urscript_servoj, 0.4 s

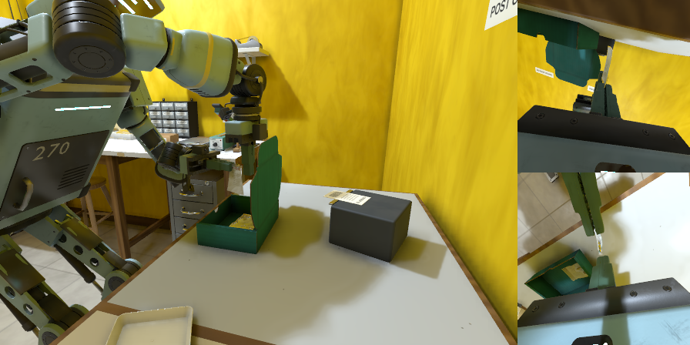R joints 145 -5 -118 61 122 -76 78, 585 44 850, 1 0 -100, 34 94 1, 0. L joints 52 28 -48 132 -29 -51 54, 527 67 850, 94 -34 0, 34 94 0, 2. Torso joints 282. Base. Camera 763 -614 1028, -22 94 -26, 97 22 0
servoj([2.5274, -0.0854, -2.0511, 1.0728, 2.1268, -1.3183, 1.3541]) # right
rq_move(255) # right
servoj([0.9120, 0.4848, -0.8458, 2.2956, -0.5132, -0.8968, 0.9376]) # left
rq_move(252) # left
set_torso([0.282])
set_base([0.000, 0.000, 0.0000])

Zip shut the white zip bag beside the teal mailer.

servoj([2.5770, -0.0839, -2.0808, 1.1445, 2.1282, -1.2915, 1.7022]) # right
rq_move(255) # left
